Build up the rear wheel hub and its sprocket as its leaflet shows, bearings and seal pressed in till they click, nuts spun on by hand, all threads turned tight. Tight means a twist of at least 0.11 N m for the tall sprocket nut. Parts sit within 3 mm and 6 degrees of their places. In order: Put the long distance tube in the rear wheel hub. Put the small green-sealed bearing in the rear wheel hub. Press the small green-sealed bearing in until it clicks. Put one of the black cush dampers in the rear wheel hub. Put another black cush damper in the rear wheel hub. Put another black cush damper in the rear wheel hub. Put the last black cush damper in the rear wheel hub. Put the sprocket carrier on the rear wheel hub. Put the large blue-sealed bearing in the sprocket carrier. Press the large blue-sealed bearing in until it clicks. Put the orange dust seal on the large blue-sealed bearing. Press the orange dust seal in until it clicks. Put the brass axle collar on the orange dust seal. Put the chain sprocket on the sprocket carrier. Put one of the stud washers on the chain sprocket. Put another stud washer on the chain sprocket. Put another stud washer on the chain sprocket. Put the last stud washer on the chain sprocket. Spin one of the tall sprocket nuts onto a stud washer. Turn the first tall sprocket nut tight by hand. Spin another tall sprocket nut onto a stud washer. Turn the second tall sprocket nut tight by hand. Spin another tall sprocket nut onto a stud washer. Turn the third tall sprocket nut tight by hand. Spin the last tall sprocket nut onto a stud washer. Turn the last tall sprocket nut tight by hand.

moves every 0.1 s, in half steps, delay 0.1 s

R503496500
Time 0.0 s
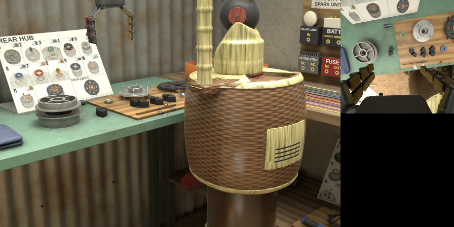C516 R443554659499600500582500557132e528427637

B495499500
B482498500
B467496500
B454495500
B448494500
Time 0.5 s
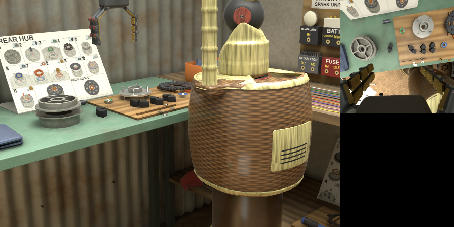C516 R451554650500600500582500557132e537426628

B449494500
B458495500
B473497500
hold
hold
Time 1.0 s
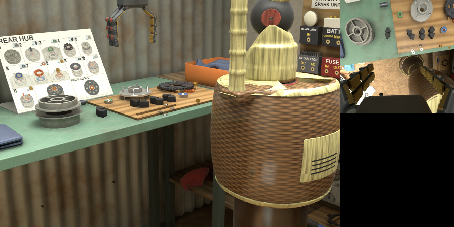C516 R464554636499600500582500557132e547427615

hold
hold
hold
hold
hold
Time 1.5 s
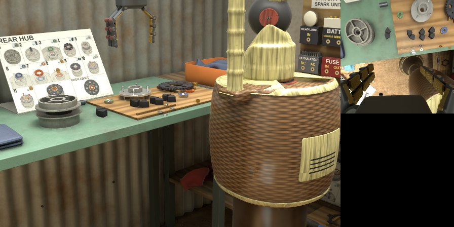C516 R463554637499600500582500557132e548427615

hold
R478494523502492501460
R456490547503480503460
R432490569505462504460
R421496580506446508500
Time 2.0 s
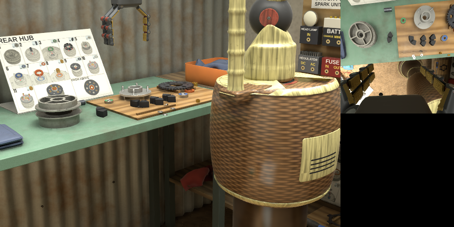C516 R455553645498600501573500569132e540428618

R414498587508436512500
R413496589507430514460
R413494589506424515460
R413494589506422518460
R413496589504422517460
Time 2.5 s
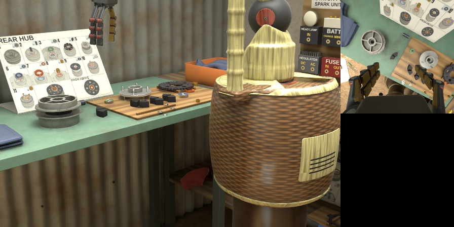C516 R432553668487599501517502599098e525435630

R411498588502422517460
R413512586499424517460
R419532578499428517460
R438560563497434516460
R456580544497442513467
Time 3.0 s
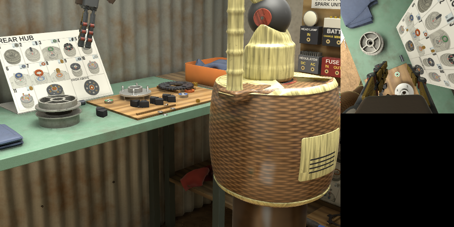C516 R410560690479597487452501588052e508451648

R478582523497458510500
R491568508498474506500
R501536498499488504500
R504510498
hold
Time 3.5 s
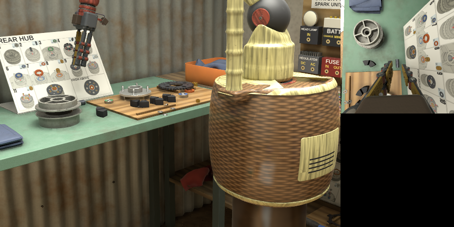C516 R407575693478596480434501575028e501461655

R504498498502500501500
R501498498
hold
R503496500
hold
R506494499
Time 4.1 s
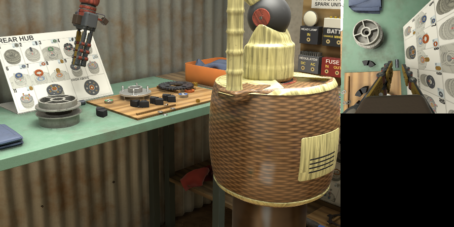C516 R407575693478596481434500575029e501461655

R507492498
hold
hold
R504496498
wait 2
R503504500e489520507
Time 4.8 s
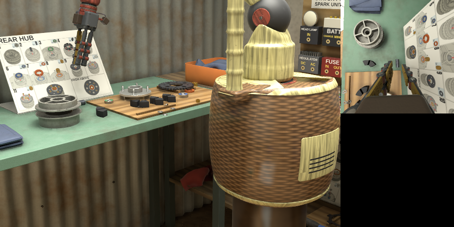C516 R407574693478596481434500575028e501460654

R503518500e489534507
R504536498e489548507
R503546500e489556507
R503548500e489558507
R503544500e489556507
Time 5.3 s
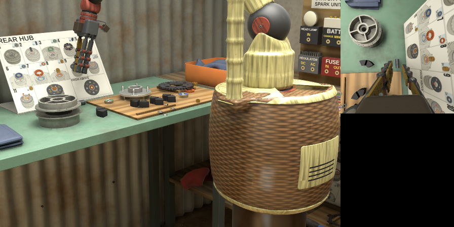C516 R407584693478596481434500575029e501469655

R504538498e492552506
R504534498e492550506
R504534498e492550506
R503534500e492550506
R503534500e492550506
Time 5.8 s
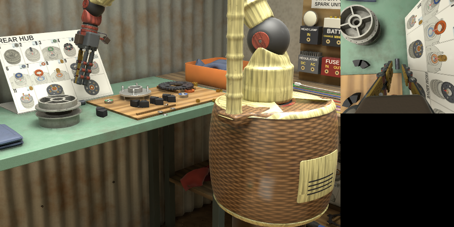C516 R407595693478596481434500575029e501480655

R503536500e492550506
R503532500e492548506
R503522500e495544503
hold
hold
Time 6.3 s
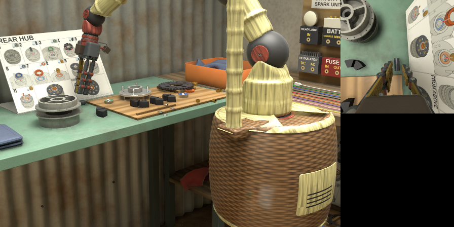C516 R407603693478596480434500575029e501488655

hold
hold
hold
R504510498
R504522498
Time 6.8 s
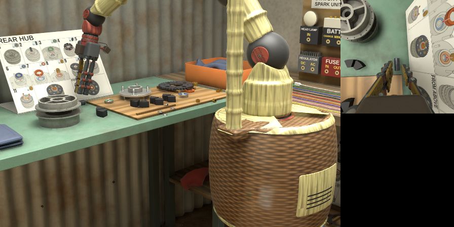C516 R407603693478596481434500575028e501488655

R504532498500498500500
R503530500
R504526498
R503520497
R501514496
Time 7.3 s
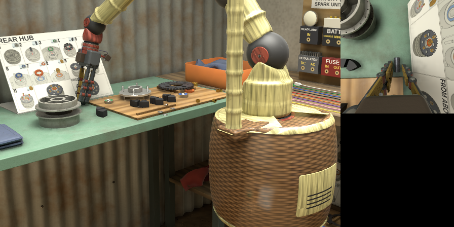C516 R407611693478596480433500575029e499492656

R500510497
R500504497
R501500498
hold
R503500500499500502486
hold
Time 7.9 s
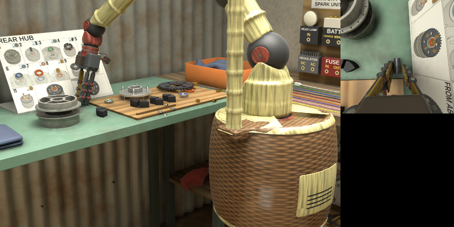C516 R407612692478596480433500574029e498493656

hold
R501500498500500500500
hold
hold
hold
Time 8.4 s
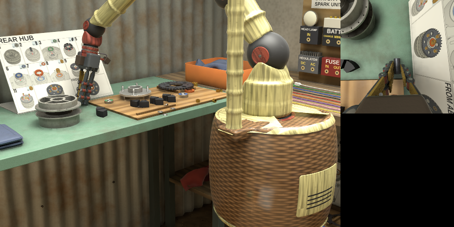C516 R407613692478596480433501574020e498493656

hold
R503498500502500501491
hold
hold
R503480500
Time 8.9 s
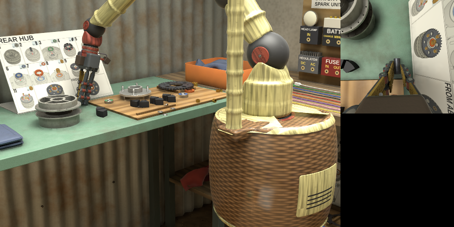C516 R407613692478596480433500574020e498493656

R504460501
R503440500
R508438496
R524456484506498492500
R543476471513496485500
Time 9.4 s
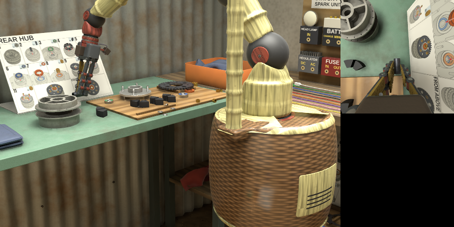C516 R409602691479596482433500574020e502486653

R550490461520492475500
R549494463527492471500
R545496467531492469500
R546496470531492469500
R544496472531490469500
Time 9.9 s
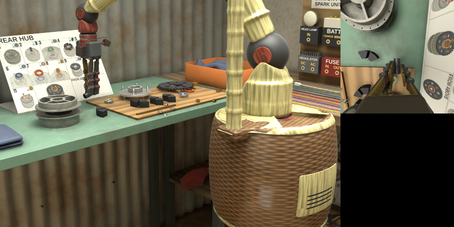C516 R420601682503600504428500570020e502481641

R541496472533490470500
R540496474533492470500
R539496475534492471500
R539496475534492471500
R540496474534492471500
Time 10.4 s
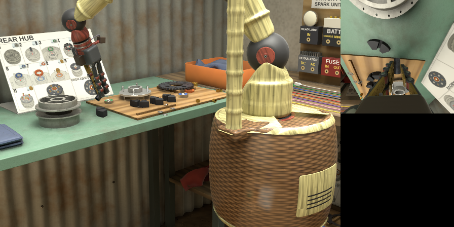C516 R430600676527591533423500564020e497481629

R539494472536492473500
R537494474536490473500
R537494474536490473500
R540496474536492473500
R541498472536492475500
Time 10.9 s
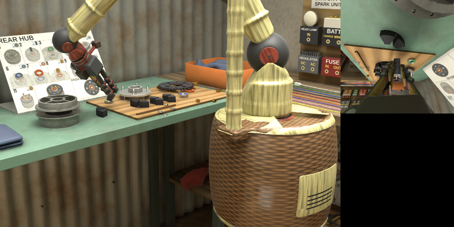C516 R439600669543568560418500558020e491487618

R541500469538492477500
R542502468538492477500
R542508468536492478500
R541520472529494480500
R535532477523496485500
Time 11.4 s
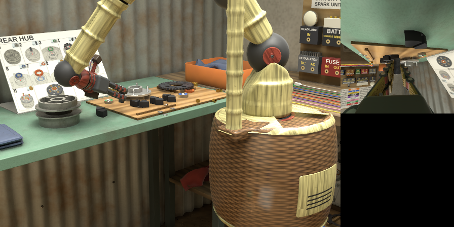C516 R449602661548537580414500552020e484497607

R521530487515498492500
R511522493
R503512500
R503506500
R503502500
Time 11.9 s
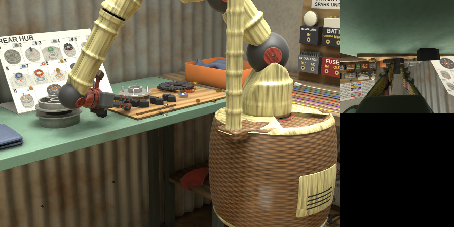C516 R452608659549529582414500551020e480503605

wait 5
R503496500500500500516
hold
hold
hold
hold
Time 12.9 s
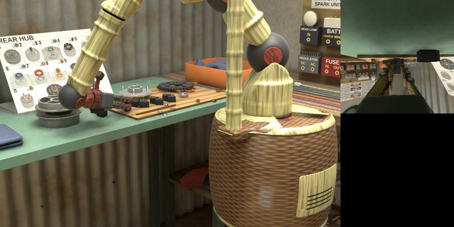C516 R452609659549530582414500551024e480503605

hold
hold
hold
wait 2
R498488490
R493476481
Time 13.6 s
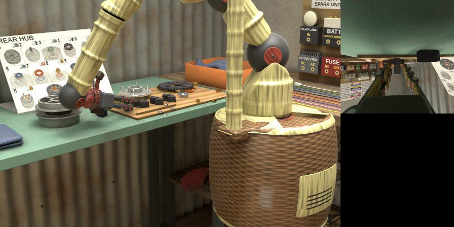C516 R451608658549530582414500551036e480503605

R488460474
R489450475499500502500
R495450488491500505500
R504460501481500510500
R508472509473500517500
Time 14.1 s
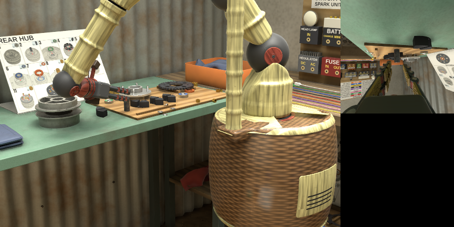C516 R449599654548534581414500550036e484497603

R508484509468502520500
R506492508464502522500
R505494507461500522500
R506494505461500522500
R506496505462500521500
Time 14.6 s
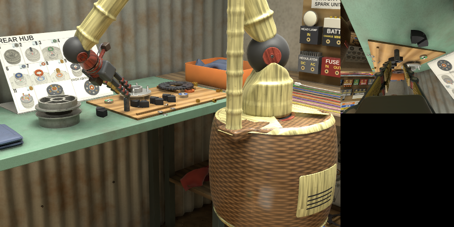C516 R450596657537568564414500551036e501478611

R508498506462500521500
R508496506461500522500
R508496506462502523500
R508496506461502522500
R506500505462500521500
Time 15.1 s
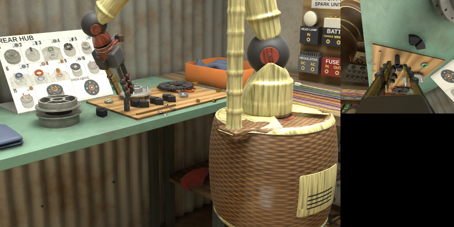C516 R451597658523589540414500551036e514469617

R505498507462500521500
R508498506461500522500
R509498508464500522500
R513500516469500518500
R513502519476500514500
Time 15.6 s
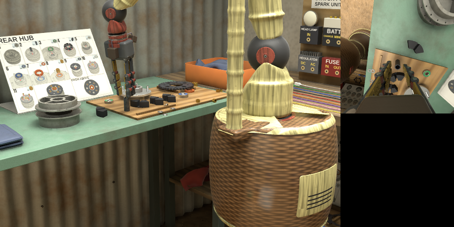C516 R453597661504600506414500551036e527463626

R510502513485500508500
hold
R504496498
hold
R503498500
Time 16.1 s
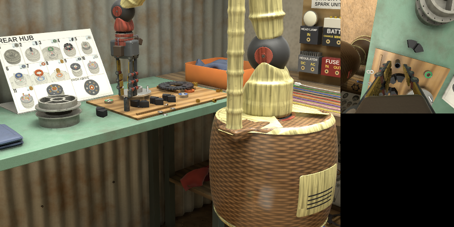C516 R454598663500600500414500551036e528463629

R500506497
R498514496
R499516494
R503514497
R503506500
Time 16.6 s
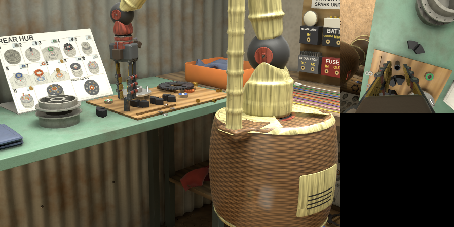C516 R453601662500600500414500551036e526464629

R503500500
hold
R503496500500500500478
hold
hold
hold
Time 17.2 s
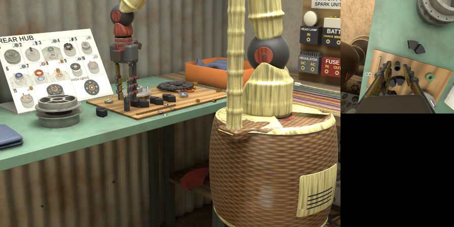C516 R453602662500600500414500551036e526464629

hold
hold
hold
hold
hold
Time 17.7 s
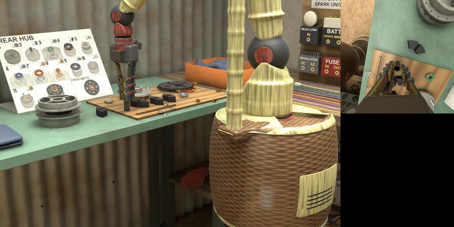C516 R453602662500600500414500551019e526464629

hold
R503498500500500500490
hold
hold
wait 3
R500466497502502501500
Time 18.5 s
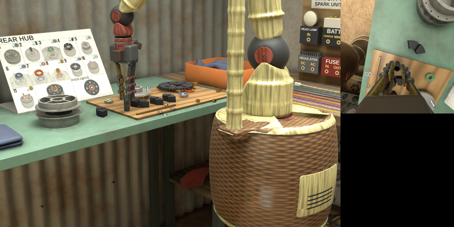C516 R453602662500600499414501551019e526464629

R495432496502504501500
R481402489500508500500
R464398483498510499500
R435414472500512500500
R413440461500514500500
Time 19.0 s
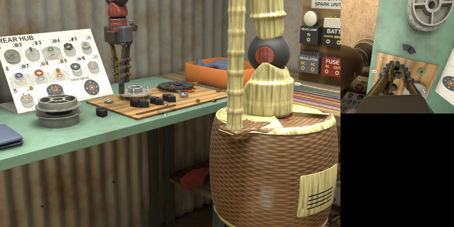C516 R445581659500600500418500557019e530460625

R398468451500516500500
R392486449500514500500
R392494449499514502500
R394496449499514502500
R398500451499514504500
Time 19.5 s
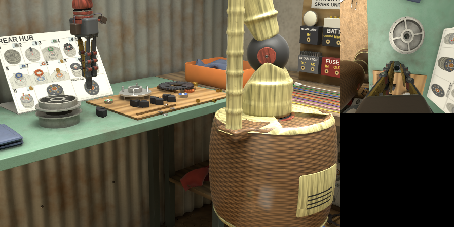C516 R420577647501600500425501566019e515466624

R403504454500512503500
R421512463500508503500
R443520471
R472514484
hold
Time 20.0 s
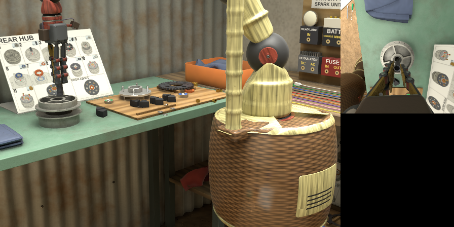C516 R398581637501600500430501571019e497478621

hold
hold
R501504496
R498508493
R499508494
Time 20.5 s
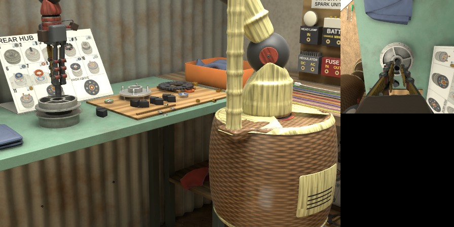C516 R398582637500600500430500571019e496478621

R503502497
R504500498499502502500
hold
R506498499503500505500
R505502497508498506500
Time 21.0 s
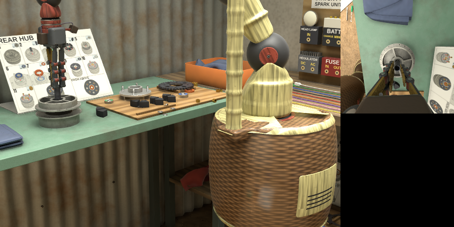C516 R398584637499600500430499572019e497478621

R508502494511500509500
R507500495509500510500
R505500497
R504500501
R503502500
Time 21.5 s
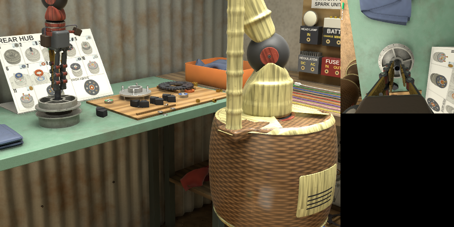C516 R399585636493600506430491571019e500475619

R504500498
R505496497
hold
R504496498498500499500
R502498501497500495500
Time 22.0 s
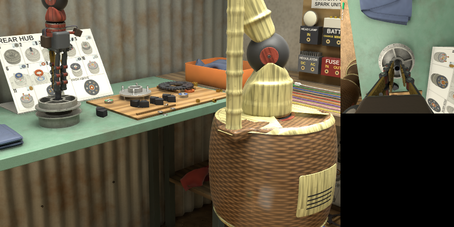C516 R399585635493600506430491571019e500475619

R500500503495500493500
R499498504494500495500
R498500506494500495500
R499500504494500495500
hold
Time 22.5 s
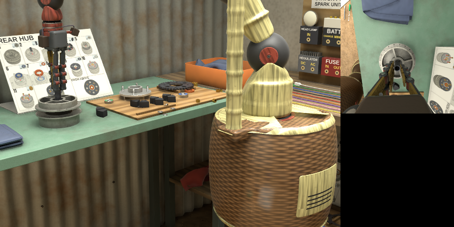C516 R398585636499600501430499571019e497478621

R503500500
R503500500500500500500
hold
hold
R503508500
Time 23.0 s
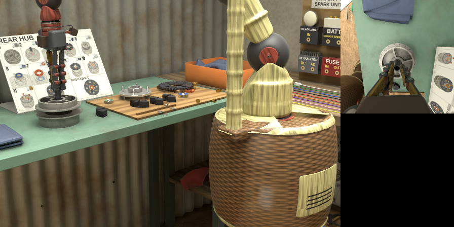C516 R398586637501600499430501571019e495479621

R504518498
R504526498
R504534498
R504538501
R506538502
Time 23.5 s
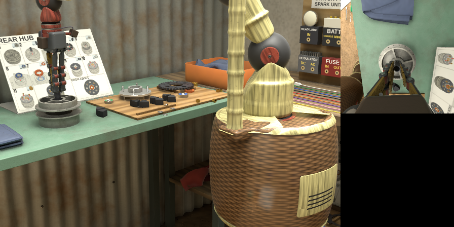C516 R398588636500600500430500571020e494480621

R509532502
R509526502
R509528502
hold
hold
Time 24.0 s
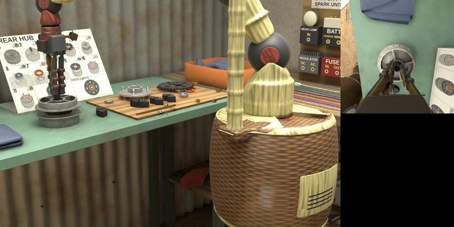C516 R397589636499600500430500571019e494481621

R510494503
R510464503
R510458503
R507468498
hold
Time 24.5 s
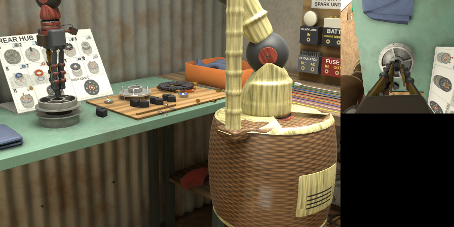C516 R398584637500600499430501571019e496478621

hold
hold
hold
hold
R503494500
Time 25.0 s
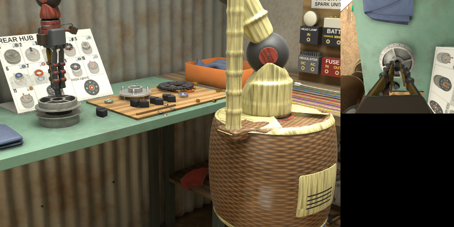C516 R398584637500600500430501571019e496478621

hold
hold
hold
R509498505505500504500
R515500507508500509500
R515500504509500510500
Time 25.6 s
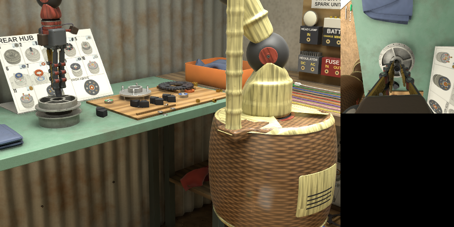C516 R399585637498600502430497571019e498477621

R510500498509500510500
R504502495
R503502497
hold
R506498499
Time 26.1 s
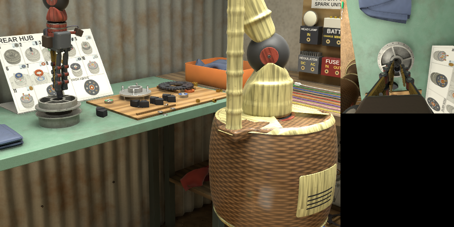C516 R400586637493600506430491571019e501475619

R507498498
hold
R503496500498500499500
R502496501497500495500
R500498503495500493500
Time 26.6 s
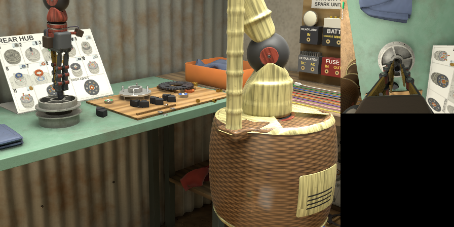C516 R400586637495600505430493571019e500476620

R497500503492500494500
R497498503492500494500
R499498504494500495500
hold
hold
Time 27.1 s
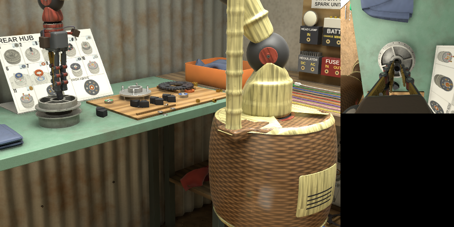C516 R399586638500600500430500571019e496479622

R504496498500500500500
hold
R503498500
R503506500
R503514500
R504522501
